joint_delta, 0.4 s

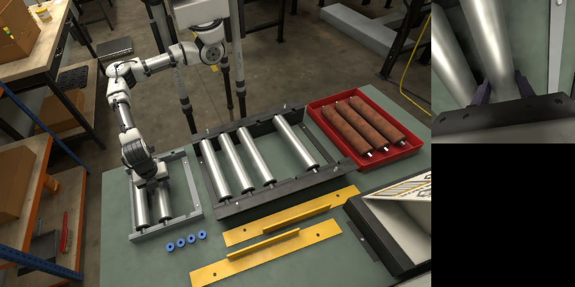R joints 89 92 -97 97 92 -82 7, 639 -346 33, 0 0 -100, -1 100 0, 48. Torso joints 612. Base. Camera 1137 -169 768, -65 8 -76, 28 95 -15

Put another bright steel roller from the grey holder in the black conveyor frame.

R504523528505527475499483 B500500500
